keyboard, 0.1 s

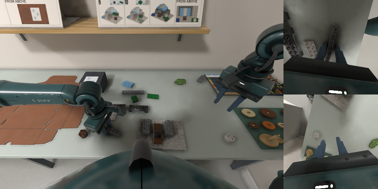R 289 299 245, 0 100 0, -62 0 78, 35. L -148 434 221, 1 100 0, -30 1 -95, 29. Base. Head 0 46. Camera 454, 0 72 70, 100 0 0

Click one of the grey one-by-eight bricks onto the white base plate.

L> x29
